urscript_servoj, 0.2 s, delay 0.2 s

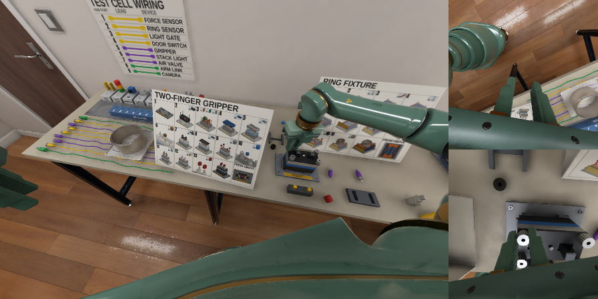R joints 61 70 -67 112 -137 103 17, 407 -360 99, 0 0 -100, -15 -99 0, 17. L joints 92 73 -62 137 160 -137 52, 305 295 296, 0 0 -100, 91 40 0, 25. Torso joints 373. Base. Camera 126 -19 552, 59 -15 -80, -25 -97 0
servoj([1.0630, 1.2143, -1.1679, 1.9561, -2.3856, 1.8063, 0.2920]) # right
rq_move(215) # right
servoj([1.6066, 1.2761, -1.0842, 2.3886, 2.7915, -2.3941, 0.9080]) # left
rq_move(198) # left
set_torso([0.373])
set_base([0.000, 0.000, 0.0000])

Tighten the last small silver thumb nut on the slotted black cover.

servoj([1.0735, 1.2165, -1.1817, 1.9563, -2.3783, 1.7966, 0.1749]) # right
rq_move(181) # right
